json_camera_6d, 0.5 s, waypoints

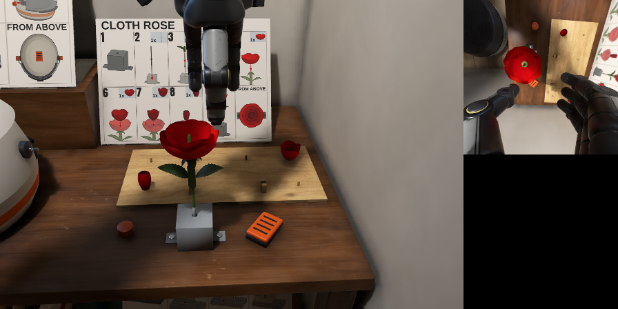R -25 -94 543, -1 81 58, -6 -58 81, 82, tips 0 -53 176, 30 46 179, 0 52 178, -30 47 178. Base. Camera 482, 1 -83 -55
{"arm": {"position": [-0.025, -0.094, 0.543], "rotation": [-0.998, 0.026, -0.059, -0.063, -0.579, 0.813], "gripper": 0.082, "thumb": [0.000, -0.053, 0.176], "index": [0.030, 0.046, 0.179], "middle": [0.000, 0.052, 0.178], "ring": [-0.030, 0.047, 0.178]}, "base": [0.000, 0.000, 0.000]}

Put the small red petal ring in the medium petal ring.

{"arm": {"position": [0.076, -0.084, 0.703], "rotation": [-0.998, 0.026, -0.059, -0.063, -0.590, 0.805], "gripper": 0.076, "thumb": [0.000, -0.051, 0.176], "index": [0.030, 0.048, 0.179], "middle": [0.000, 0.049, 0.178], "ring": [-0.030, 0.048, 0.178]}, "base": [0.000, 0.000, 0.000]}
